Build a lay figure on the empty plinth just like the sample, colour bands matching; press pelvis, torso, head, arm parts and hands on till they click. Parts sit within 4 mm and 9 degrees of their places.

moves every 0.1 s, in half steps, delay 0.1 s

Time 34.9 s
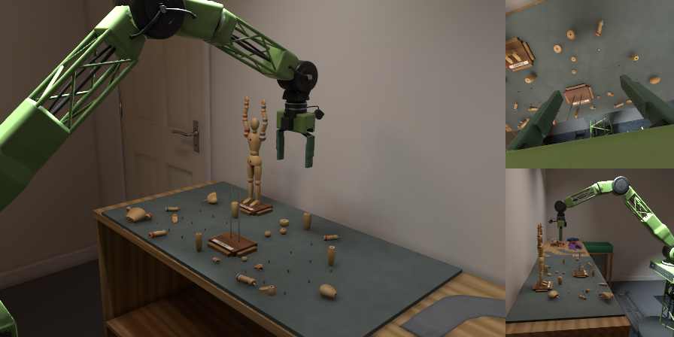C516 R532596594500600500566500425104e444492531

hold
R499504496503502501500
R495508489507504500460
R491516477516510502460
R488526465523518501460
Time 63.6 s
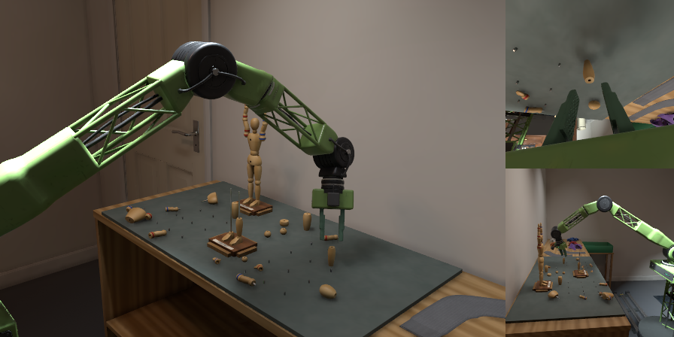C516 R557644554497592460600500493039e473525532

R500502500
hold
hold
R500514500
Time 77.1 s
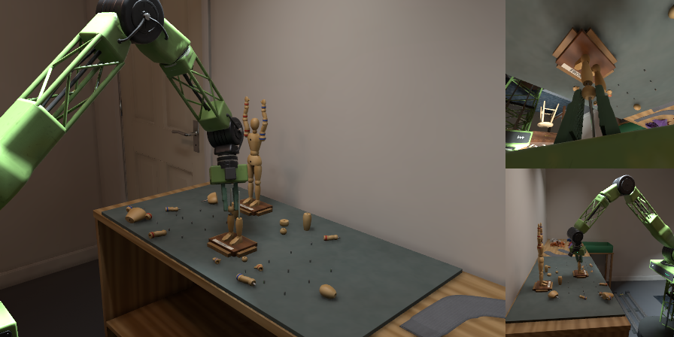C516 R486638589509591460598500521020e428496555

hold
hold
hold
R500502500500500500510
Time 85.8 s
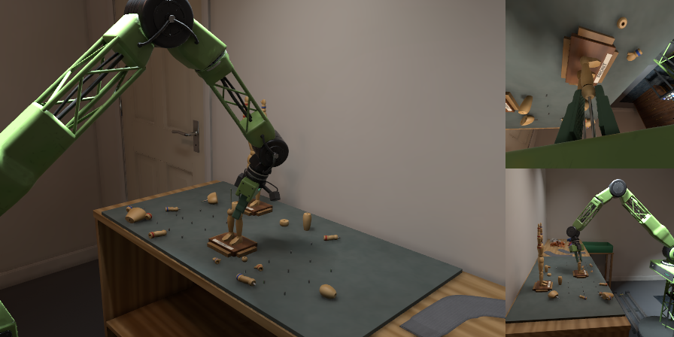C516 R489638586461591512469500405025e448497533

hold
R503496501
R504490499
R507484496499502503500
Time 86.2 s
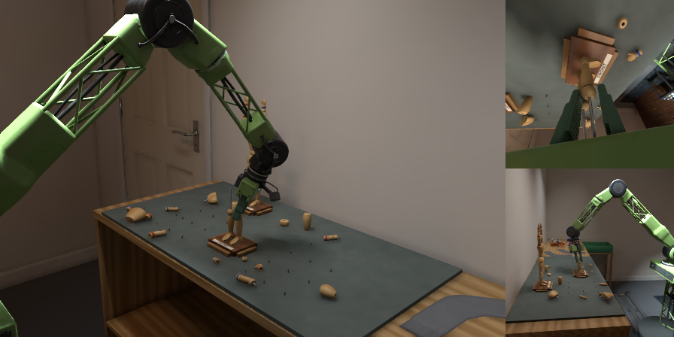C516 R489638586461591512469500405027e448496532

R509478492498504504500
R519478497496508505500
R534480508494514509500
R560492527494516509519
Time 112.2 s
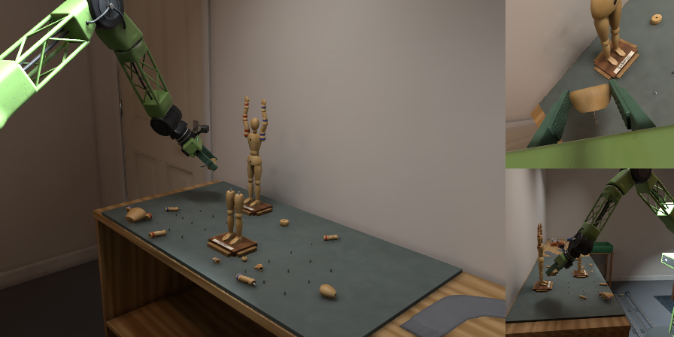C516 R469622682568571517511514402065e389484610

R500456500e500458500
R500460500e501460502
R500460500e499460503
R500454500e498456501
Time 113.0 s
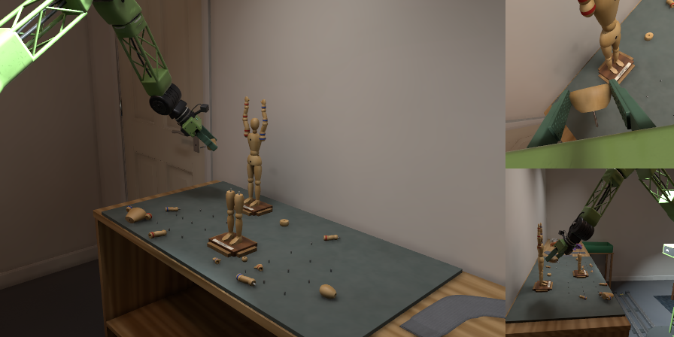C516 R469603682568571517511514402065e389465610

R500458500e498458501
R500458500e500458500
R500458500e500460500
R500460500e500462500
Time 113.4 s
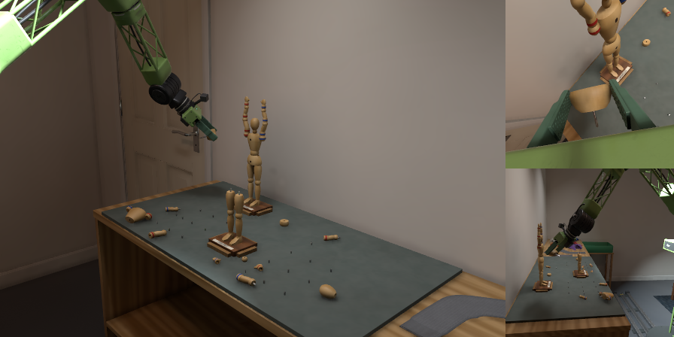C516 R469594682568571517511514402065e389456610

R500462500e498462501
R500462500e499462503
R500460500e499460503
R500456500e500456500
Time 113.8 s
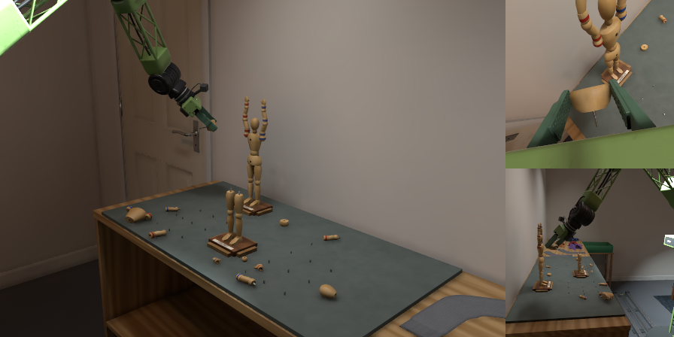C516 R469585682568571517511514402065e389448610

R500456500e500456500
R500462500e501460502
R500470500e502466506
R500478500e501476504
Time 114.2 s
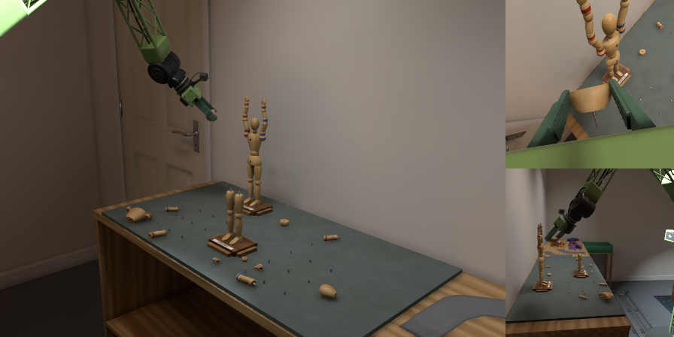C516 R469577682568571517511514402065e389439611

R500486500e499486503
R500494500
hold
hold
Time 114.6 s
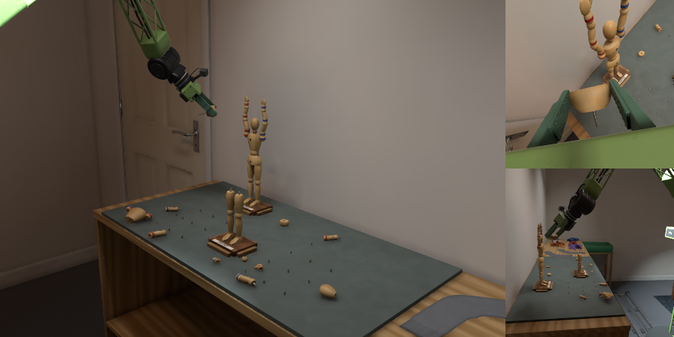C516 R469575682568571517511514402065e390437611

R507496486493502497500
R514494467485502496500
R522494439471504493500
R529496415459506494500
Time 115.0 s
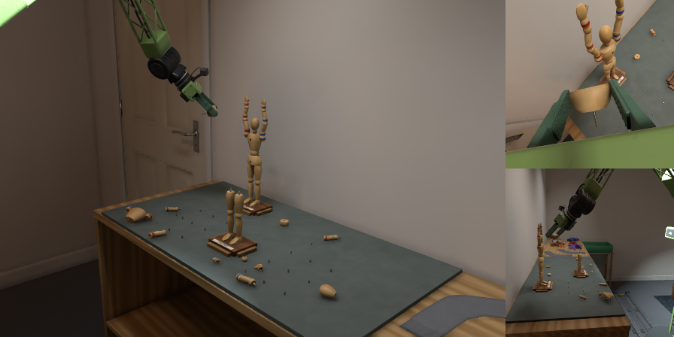C516 R471574677570571511510506401065e390437610

R535502399448506499500
R536504389443508502500
R532506384442510510500
R528510382440512519500
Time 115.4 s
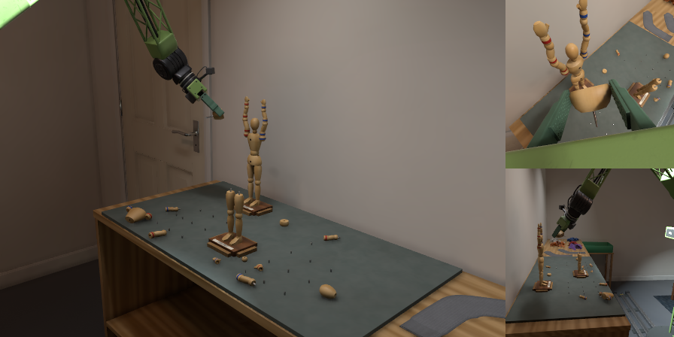C516 R478574655570569482506469405065e396439608

R526514381441514528500
R524520382444516535500
R522524383450516544500
R520528383455516555500
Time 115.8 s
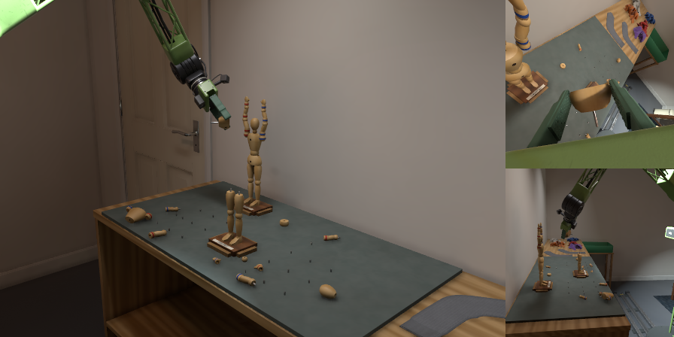C516 R484577630551568447509434425065e408446605

R516534385462518565500
R513540392471518571500
R511548398480518577500
R506558406491518586500
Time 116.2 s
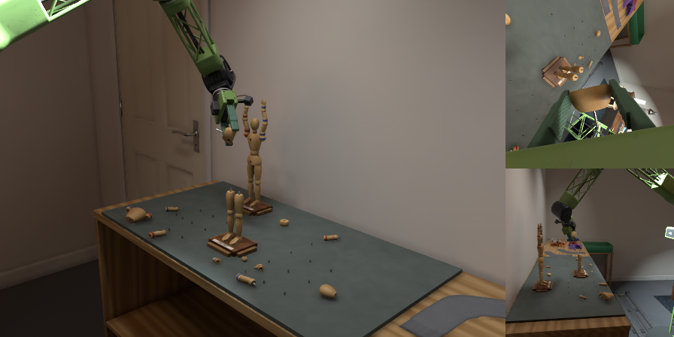C516 R487585606510567426536428440065e428459597

R504568417501518591500
R501578434513518590500
R498582451521516585500
R496576469526512570500
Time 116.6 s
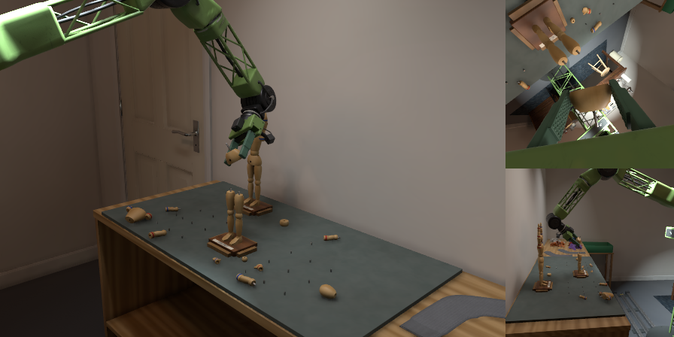C516 R487600590459559430565465432065e450483585

R496564483524510554500
R496542493515506533500
R499526498508502516500
R498512501
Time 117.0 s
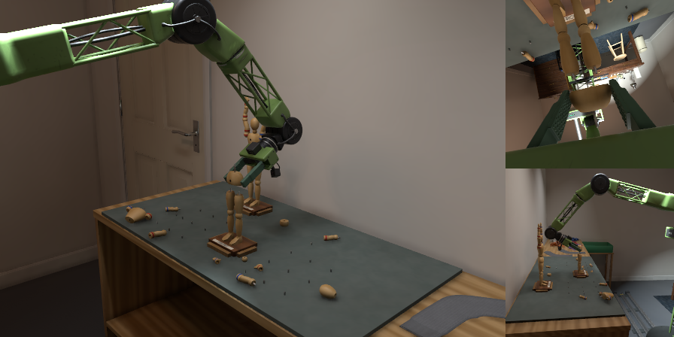C516 R487612587437550441567498426065e458498580

R497502499501500502500
R500500500
hold
hold
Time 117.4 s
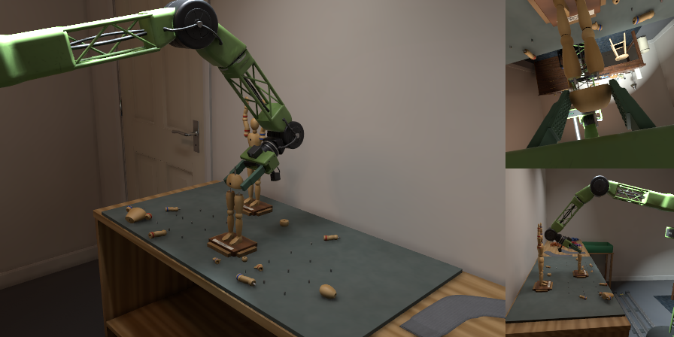C516 R487613587436550442567500426065e458499580

R499504498
R499508498
R500512500
R498512501
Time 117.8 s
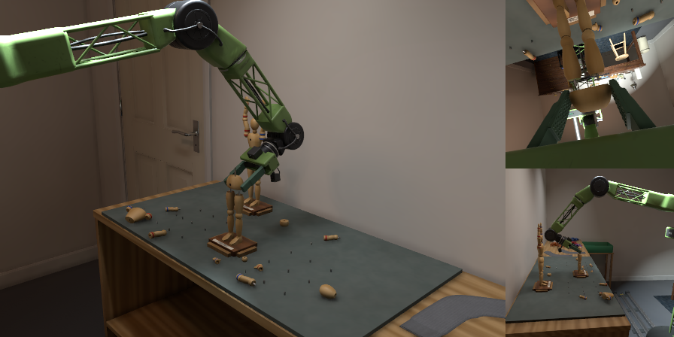C516 R487614586436550442567500426065e459500580

R498512501
R500512500
R502512499
R500510500
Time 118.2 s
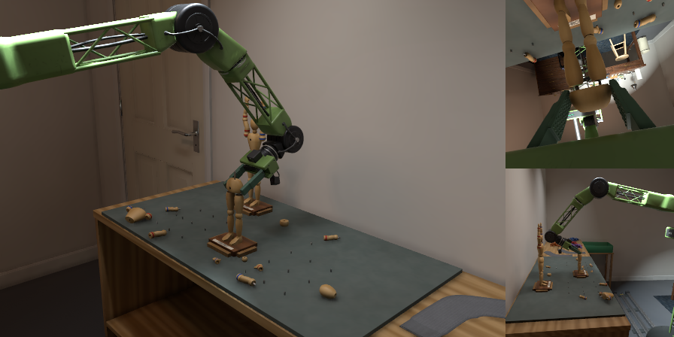C516 R486616587436550442567500426065e459502580

R500510500
R500510500
R500510500502500499500
R500500500500500500500
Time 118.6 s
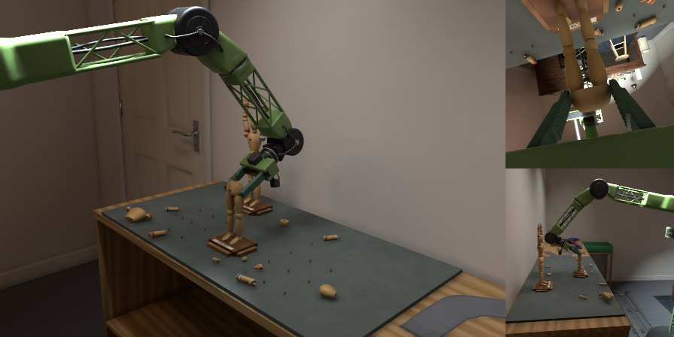C516 R486618587436549441567500426065e459504580

hold
R502502499502500499500
hold
hold
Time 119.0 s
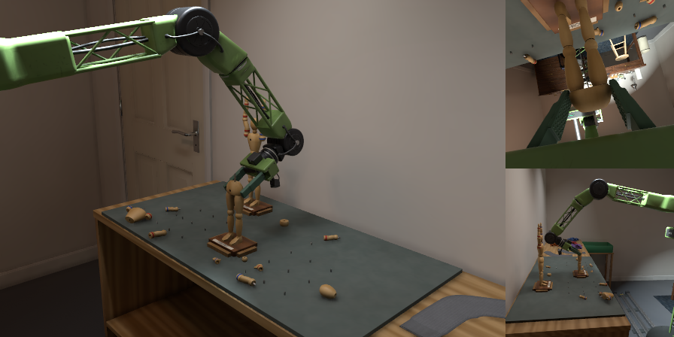C516 R486618586436550442567500426065e459503580

hold
hold
R502500499502500499510
hold
hold
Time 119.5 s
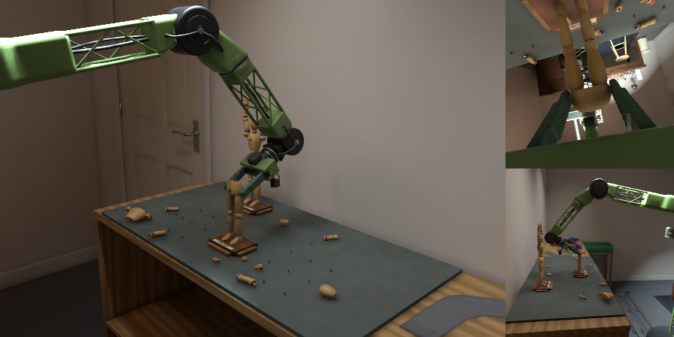C516 R487618586436550442567500426074e459503580

R500500500500500500500
R501500502
R503498505
R508494509
R518492516501502497500
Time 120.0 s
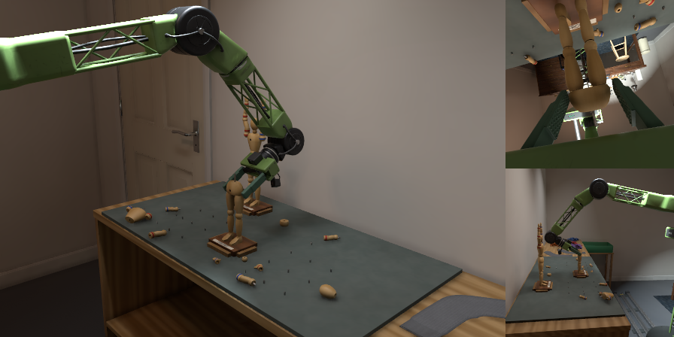C516 R487617587436550442567500426075e459503580

R528494527503506493475
R541510542505516482500
R550530556508526473500
R562552569511538463500
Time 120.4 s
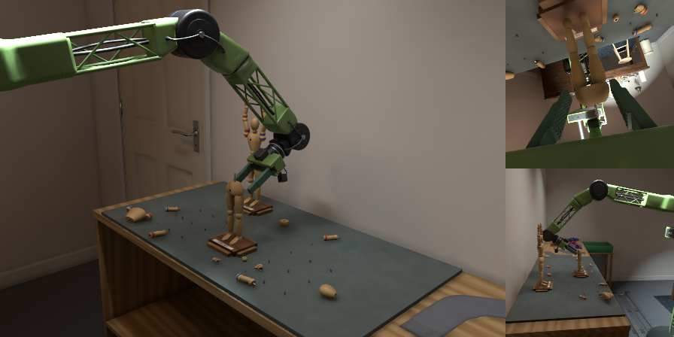C516 R494618594437558449561496421054e460508580

R570570578513550455500
R575580582513560455500
R576584584514566459500
R576586584514568464500
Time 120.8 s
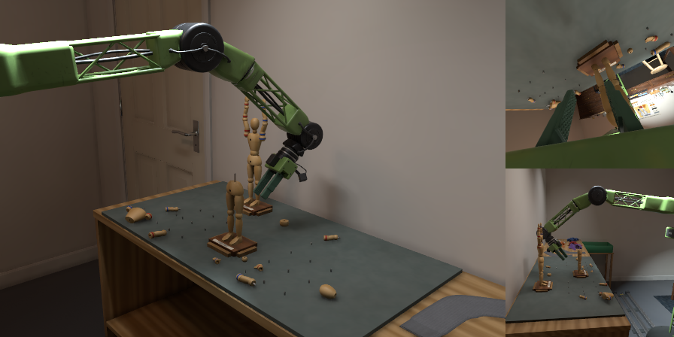C516 R509633611444579478524490404050e464518576

R570582578512566468500
R560570563510558476500
R547558548510546483500
R531540527508530490500
